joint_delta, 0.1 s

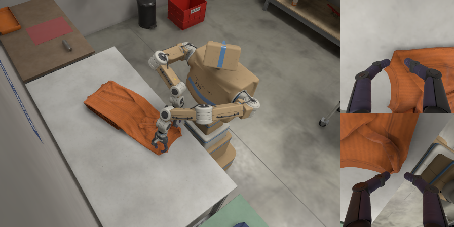R joints 116 -6 -111 104 -55 17 -2, 300 -2 72, -4 10 -99, -91 -41 -1, 28, tips 0 -23 146, 0 22 147. L joints 108 -12 -126 57 -63 23 -90, 506 73 60, 17 5 -98, 30 -96 0, 28, tips 0 23 146, 0 -22 146. Torso joints 438. Base. Camera 961 724 1558, -36 -45 -82, -80 60 3

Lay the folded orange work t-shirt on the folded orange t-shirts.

R499500499500500498501501t500500500 L498499499498501500500500t500500500i500500500 B500500500
